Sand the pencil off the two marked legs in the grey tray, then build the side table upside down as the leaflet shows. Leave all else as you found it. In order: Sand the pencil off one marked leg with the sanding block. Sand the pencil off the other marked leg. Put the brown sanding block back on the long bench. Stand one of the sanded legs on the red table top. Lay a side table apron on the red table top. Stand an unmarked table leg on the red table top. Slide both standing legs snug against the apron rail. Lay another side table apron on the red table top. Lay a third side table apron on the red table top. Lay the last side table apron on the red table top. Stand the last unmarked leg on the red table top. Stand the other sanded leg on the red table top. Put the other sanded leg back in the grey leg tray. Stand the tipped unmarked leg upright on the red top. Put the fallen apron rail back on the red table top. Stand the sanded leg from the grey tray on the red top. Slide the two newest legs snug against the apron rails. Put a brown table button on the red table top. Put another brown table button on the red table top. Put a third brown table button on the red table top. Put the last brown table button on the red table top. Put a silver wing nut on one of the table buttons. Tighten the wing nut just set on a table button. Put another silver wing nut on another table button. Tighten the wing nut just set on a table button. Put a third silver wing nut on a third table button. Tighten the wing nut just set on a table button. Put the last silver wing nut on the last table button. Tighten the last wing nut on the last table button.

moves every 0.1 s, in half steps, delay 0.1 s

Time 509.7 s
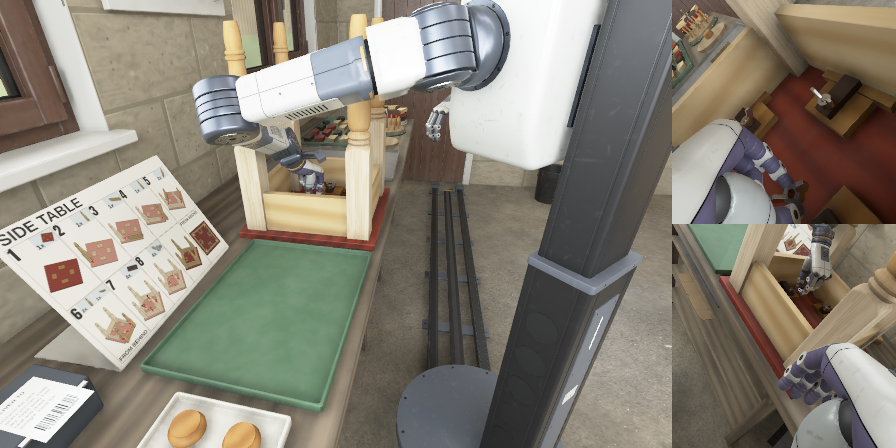C528 R593578546500599486407495464060t515509624i521584625m504585626r487585622l472587609e672552512 L484609498501600500450501413005t515467624i516440625m507455563r490457556l478458551e457526405

Lm500501502r500500502l501501502
Li501505499m500501503r500501502
L500500494r500501502
L496502480499502502500
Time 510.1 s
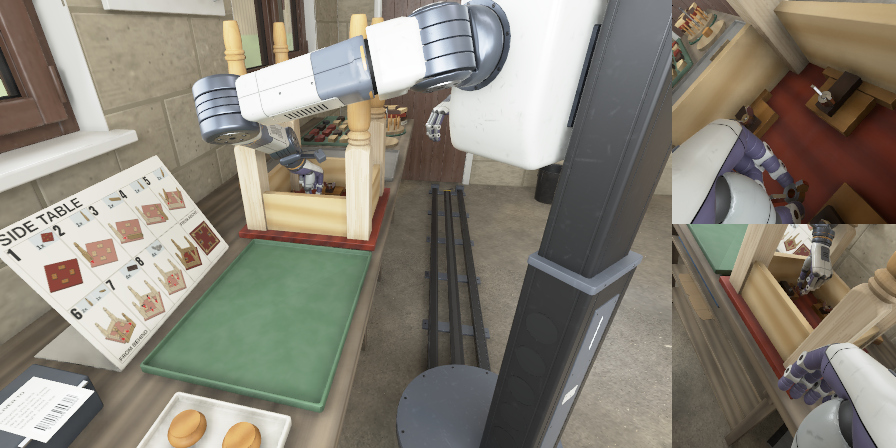C528 R593578545500599486407495464060t515509624i521584625m504585626r487585622l472587609e672552512 L483609498500600500450500413005t515467624i516438625m507456565r490458558l478459553e457526405

L492504467
L490506462
L492508467
L496510480
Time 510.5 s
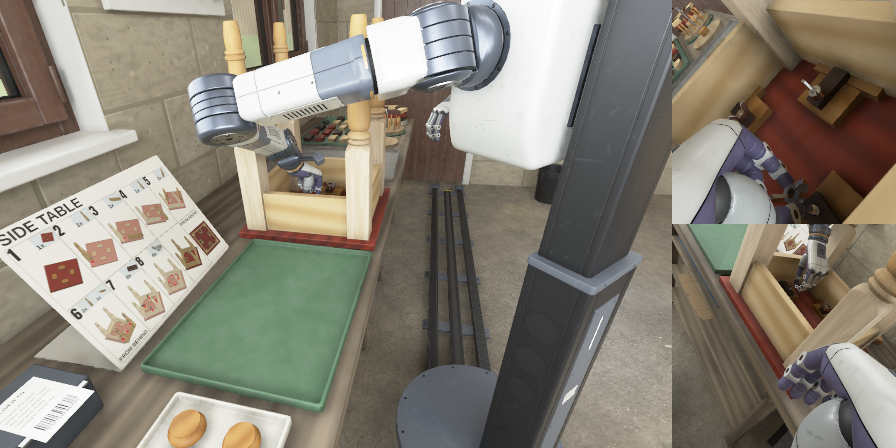C528 R593578546500599486407495464060t515509624i521584625m504585626r487585622l472587609e672552512 L482610493499600500450499414005t515467624i516438625m507456566r490458559l478459553e456526401

L498512493
L500512500
L500510503
L502506501
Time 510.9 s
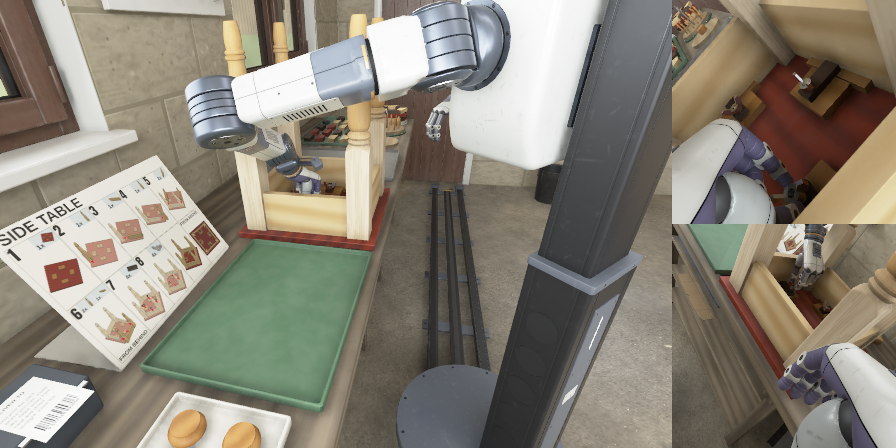C528 R593578546500599486407495464060t515509624i521584625m504585626r487585622l472587609e672553512 L482612490499600500450500414005t515467624i516438625m507456566r490458559l478459553e456526399

L500502500
hold
hold
L500504500
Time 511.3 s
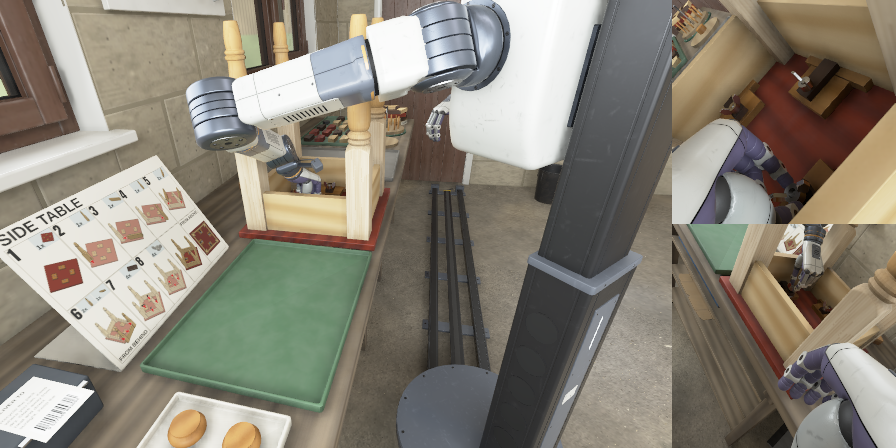C528 R593578545500599486407495464060t515509624i521584625m504585626r487585622l472587609e672552512 L482612490500600500450500414005t515467625i516439625m507456566r490458559l478459553e456527399

L500508500t500496499i500503499m500500501l500500501
Lt500499500i500501500l500500501
Lt500501500i500499500m500500499l500500499
Lt500503500i500497500m500500499l500500499
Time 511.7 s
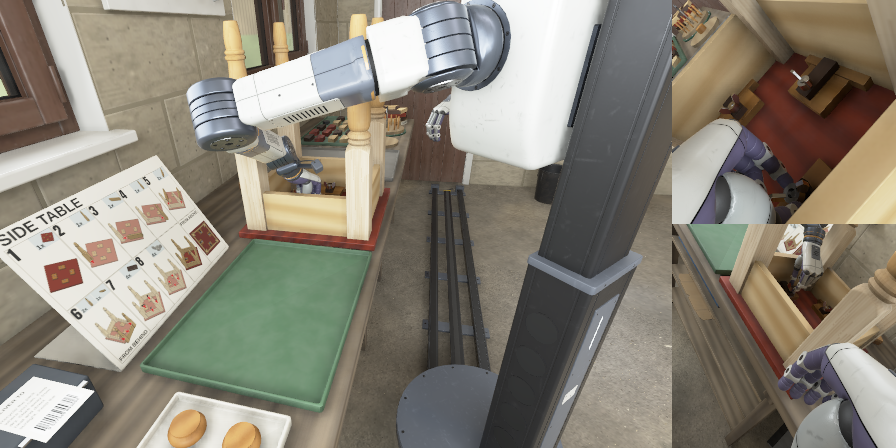C528 R593578545500599486407495464060t515509624i521584625m504585626r487585622l472587609e672552512 L482613490500600500450500414005t515468625i516439625m507456566r490458559l478459554e456527399

Lt500505500i500495500
Lt500511500i499490500m500500502r500500502l500500502
Lt500508500i499492500m500500504
Lm499500506l501501505
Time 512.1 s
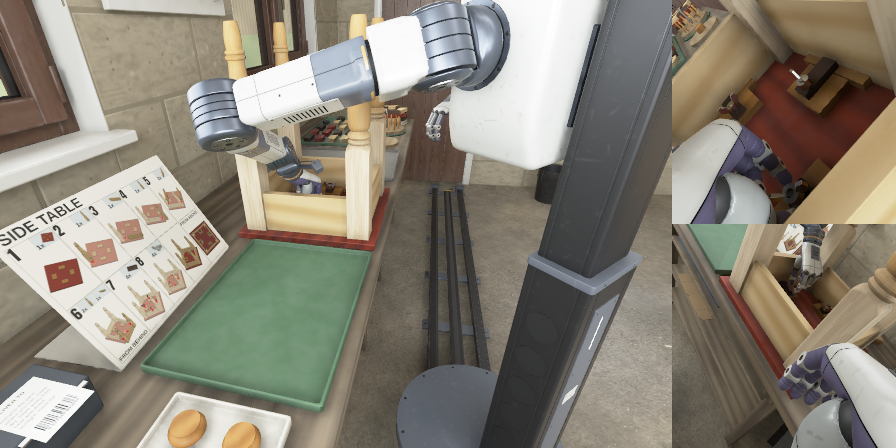C528 R593578546500599486407495464060t515509624i521584625m504585626r487585622l472587609e672553512 L482614490500600500450499414013t515473625i516433625m507456566r490458559l478460553e456527399

Li500499500m499500506r500500502
Lm500500502l501501504
L500498500m500500502r500500502l500500502
L503490503500504500500m500500502r500500502
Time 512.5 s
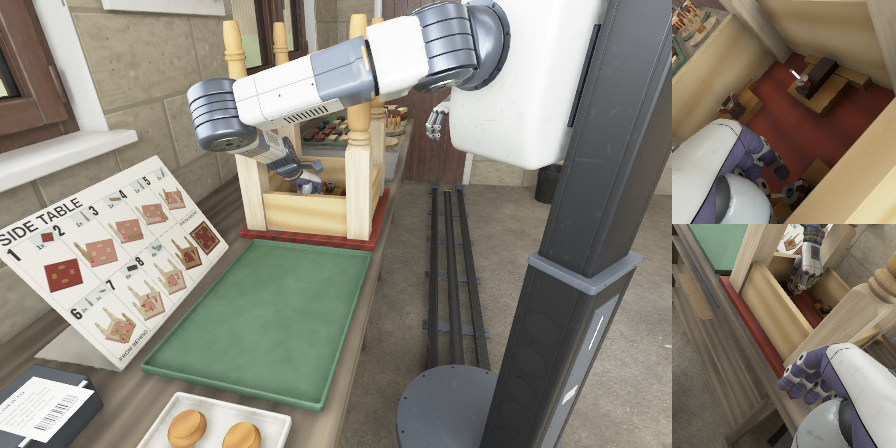C528 R593578546500599486407495464060t515509624i521584625m504585626r487585622l472587609e672552512 L482614490500600500450500414021t515478625i515428625m506457572r490459562l479461558e456527399

L506482505500508500500l500500501
L501484511r500500502
L495494514r500501501
L490500518r500501501
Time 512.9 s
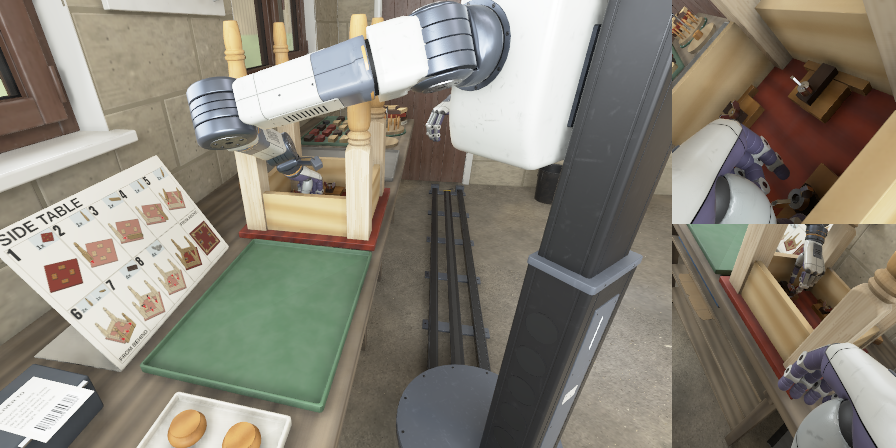C528 R593578545500599486407495464060t515509624i521584625m504585626r487585622l472587609e672552512 L482611491499600500447500415021t515478625i515428625m506457574r490459564l479461560e456527400

L491502519r500501501
L496500520
L502500523
L506500521
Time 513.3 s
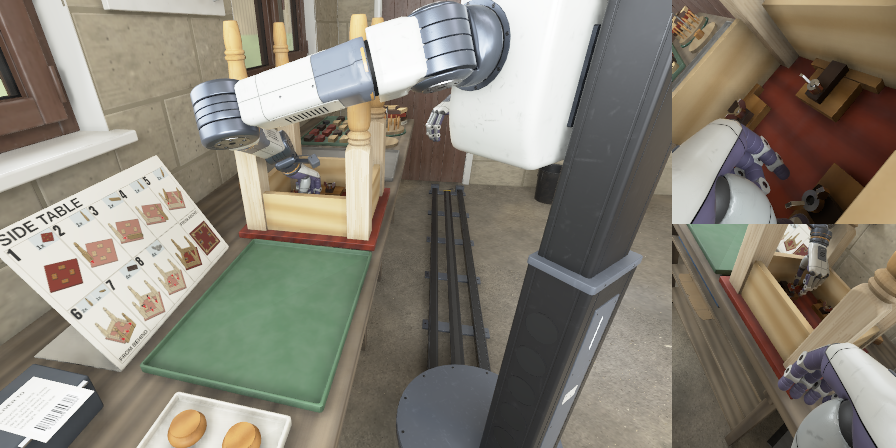C528 R593578545500599486407495464060t515509624i521584625m504585626r487585622l472587609e672552512 L481611495500600500447500415021t515478625i515428625m506457574r490460566l479461560e457528403

L510500519
L515500516t500498500
L518500513t500496499
L521500510t500495499
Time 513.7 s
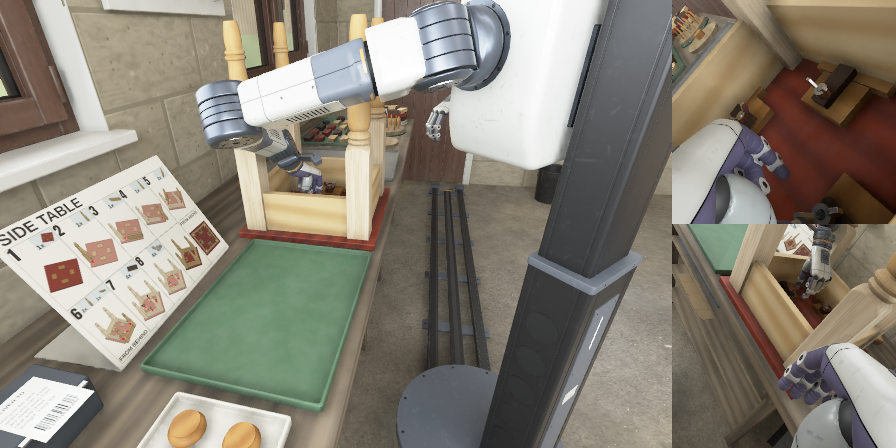C528 R593578545500599486407495464060t515509624i521584625m504585626r487585622l472587609e672552512 L482611498499600500447499415024t515481625i515428625m506457574r490460566l479461560e457529406

L523500507t501494499e501496511
L526500501t501493499e499492507
L525500495t502493499
L522500490
